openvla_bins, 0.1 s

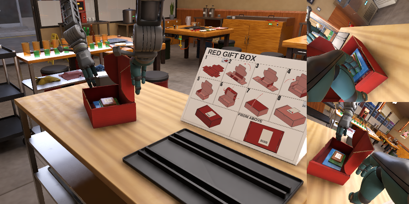R -56 -53 870, -4 87 50, -16 -50 85, 51, tips 16 17 124, 21 81 125, 4 83 125, -12 84 122. L -276 -88 1153, 24 85 46, -37 -36 86, 54, tips 15 -12 124, 24 -81 125, 7 -81 124, -10 -42 61. Base. Camera 1262, -1 -93 -37

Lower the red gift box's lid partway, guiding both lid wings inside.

129 126 127 128 136 131 132 127 117 129 128 134 128 128 130 128 128 128 128 120 116 140 125 124 130 149 128 128 128 128 128 128 128 128 128 128 128 128 128 128 128
